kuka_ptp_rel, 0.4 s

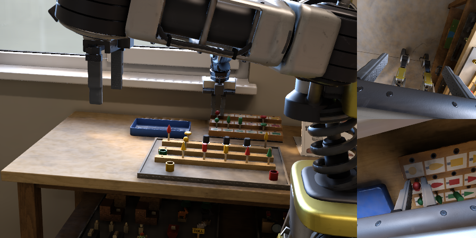R joints 55 86 -94 46 -67 57 -138, 250 -737 71, 0 -10 -100, -100 -7 0, 19. L joints 101 27 -86 104 -78 96 -102, 399 64 314, 0 0 -100, 0 -100 0, 110. Torso joints 460. Base. Camera 148 847 502, 14 -95 -28, -99 -16 4

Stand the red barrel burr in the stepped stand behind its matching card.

R: PTP_REL {A1 0.00, A2 0.03, A3 0.00, A4 0.06, A5 -0.02, A6 -0.03, A7 0.02}
R: GRIP(29.4)
